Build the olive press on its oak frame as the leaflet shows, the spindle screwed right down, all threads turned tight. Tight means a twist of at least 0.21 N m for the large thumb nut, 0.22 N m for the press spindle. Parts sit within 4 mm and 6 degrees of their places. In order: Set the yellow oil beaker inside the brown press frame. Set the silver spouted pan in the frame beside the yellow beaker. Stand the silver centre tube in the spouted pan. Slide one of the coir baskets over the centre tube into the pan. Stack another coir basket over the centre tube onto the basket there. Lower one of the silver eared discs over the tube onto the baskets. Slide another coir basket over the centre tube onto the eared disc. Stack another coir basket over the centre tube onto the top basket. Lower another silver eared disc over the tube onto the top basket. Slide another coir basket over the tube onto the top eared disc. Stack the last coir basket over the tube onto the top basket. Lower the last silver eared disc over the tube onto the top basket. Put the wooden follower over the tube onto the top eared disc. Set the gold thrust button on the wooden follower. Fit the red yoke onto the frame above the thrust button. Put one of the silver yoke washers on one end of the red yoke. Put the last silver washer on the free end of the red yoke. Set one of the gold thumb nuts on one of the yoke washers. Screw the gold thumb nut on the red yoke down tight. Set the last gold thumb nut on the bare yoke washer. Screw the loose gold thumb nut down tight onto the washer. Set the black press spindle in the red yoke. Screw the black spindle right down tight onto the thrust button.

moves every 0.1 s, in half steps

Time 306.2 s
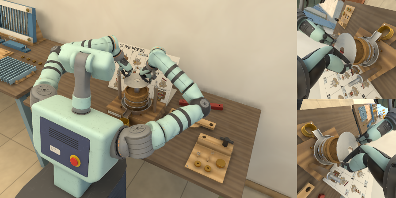C539 R508674497533592521415519549000t513535603i514544603m505538553e560660432 L478675511495592539409480535000t513466603i514457603m506462553e392651516

R496532494500506500500 L498532502500508500500
R498512498 L500512500
R500502498 L500502498
L500500496
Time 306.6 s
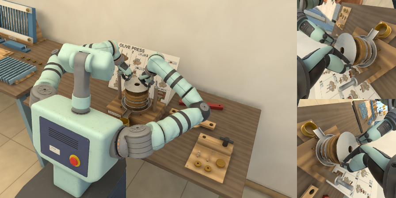C539 R508680497534592520416519551000t513535603i514544603m505538553e560663431 L478680512496592539410480539000t513466603i514457603m506462553e391655517

hold
hold
R498508496498502500500t504522488i503483491 L500506496498500502500
R497518492496502502500 L500516496
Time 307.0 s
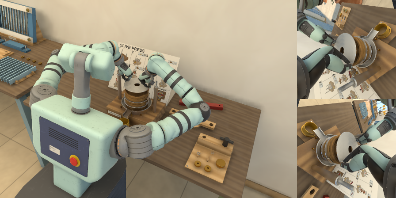C539 R508681496534592520417519552000t513535603i514544603m505538553e560663431 L478681511496592539410480539000t513466603i514457603m506462553e391656517

R500522494 L500522496
R500522496 L500522496
R498524498 L500522496
R498520498 L498520498500502500500
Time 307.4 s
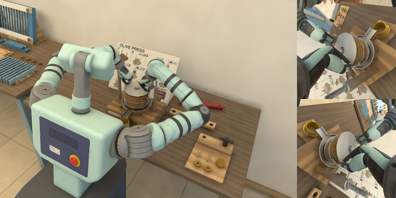C539 R508686496533593518417519552000t514535603i515545604m505538553e561667430 L478686511495592538410479539000t513466603i514457603m506462553e391659517

R498510498 L498512498
R498502498
hold
Lt504477489i503517491
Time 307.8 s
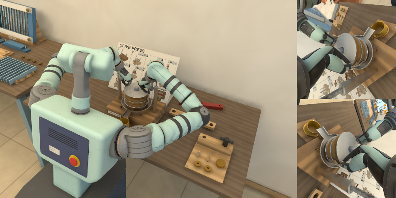C539 R507688496533593519416519552000t514535603i515545603m505538553e561669430 L478688511496592538410480539000t513466603i514457603m506462553e391660517

hold
hold
R502498496 L502500496
L502498496
R502498494 L503498494
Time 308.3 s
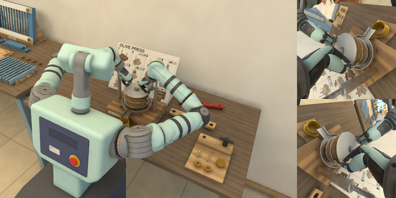C539 R508688496533593519416519552000t514535603i515545603m505538553e561668430 L478688511496592538410480539000t514466603i515457603m506462553e391660517

R503498494 L503500494
R503500494 L502500494
hold
R500500498 L500502498
hold
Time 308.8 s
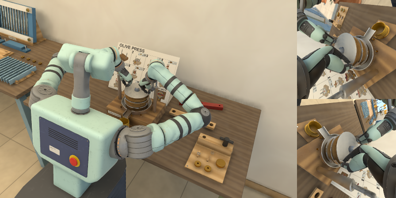C539 R508688495533593519416519552000t514535603i515545603m505538553e562668429 L478688510496592538410480539000t514467603i515457603m506462553e391660517

hold
R498498502 L498500502
R498498504 L496498504
R497498506 L496500504
R497498506 L496500504
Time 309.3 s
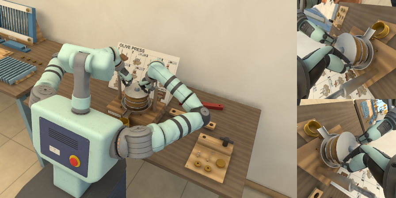C539 R508688496533593519416519552000t514535603i515544603m505538553e561668430 L478688511496592538410480540000t514466603i515457603m506462553e391660517

R496500502 L496500504
hold
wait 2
R500498498 L500498498
hold
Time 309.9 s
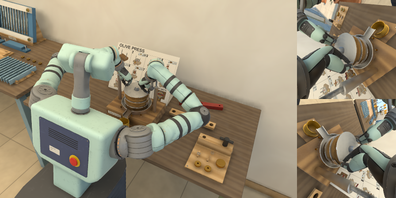C539 R507688496533593519416519552000t514535603i515545603m505538553e561668430 L478688511496592538410480539000t514466603i515457604m506462553e391660517

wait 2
Rt503519491i502485492 Lt504480491i502515492
Rt501508497i500493497 Lt501491497i500507497
Rt500499500i501500500 Lt500501500i500499500
Ri501501500 Lt500501500
Rt501499500i501502500 Lt500502500i500499500
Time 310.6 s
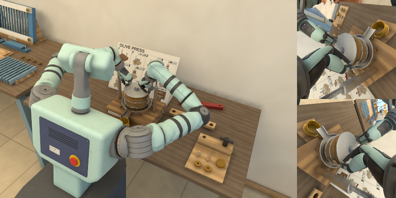C539 R507688496533593518416519552000t514533603i515546604m505538553e561668430 L478688511496592538410480539000t514469604i515455604m506462553e391660517

Rt500498500i500502500 Lt500502500i500498500
Ri500502500 Lt500502499i500497500
Li500496500
R500496498 Lt500501500i500496501
R500478498i500502501
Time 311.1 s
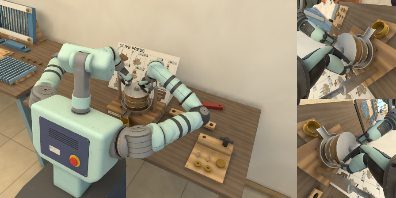C539 R507688496533593518416519551000t514531603i515548603m505538553e561668430 L478688511496592538410480539000t513471603i515453603m506462553e391660517

R500456498t500499500m500500501 L500496498
R498432500500508502500t500497501i499502501m500499504 L500478498498498500500i500497501
R498412500500516502500t499496501i498502501m500498506 L498452498498496500500
R500402500500522504500t499496501i498503501m500499506 L498424498496490498500t500502500m500501503
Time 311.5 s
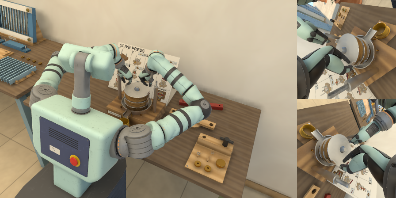C539 R508674496533593516419519556002t514529604i514550605m505536556e560657431 L478683511495593537410480538002t513471604i515450604m506462553e391657517

R500400502502528506500m500500502 L496404500492482499500t500503501i499498501m500500505
R513410507502532506500m500500502 L492394501490478499500m500500505
R531424513502530506500m500500502 L486392503488474497500i498498501m500500505
R553434508503524508500i500501500 L472408520488472495500t500501500m500500502
